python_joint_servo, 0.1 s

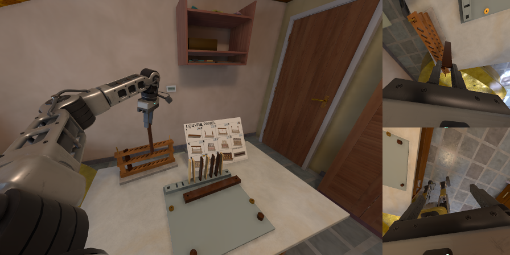R joints 122 58 -87 120 -59 107 -113, 320 -220 411, 0 0 -100, 0 -100 0, 110. L joints 115 71 -101 68 -98 109 -67, 416 567 345, -9 17 -98, -88 -48 0, 24. Torso joints 477. Base. Head 39 25. Camera 112 58 584, 70 57 -42, 63 -78 0
right.servo_j([2.137, 1.011, -1.519, 2.086, -1.029, 1.866, -1.976])
right.gripper.move(0.110)
left.servo_j([2.000, 1.232, -1.759, 1.181, -1.705, 1.905, -1.177])
left.gripper.move(0.024)
torso.move(0.477)
base.move(0.000, 0.000, 0.000)
head.move(0.681, 0.435)

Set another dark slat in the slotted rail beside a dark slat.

left.servo_j([2.036, 1.254, -1.750, 1.052, -1.779, 1.894, -1.492])
left.gripper.move(0.017)
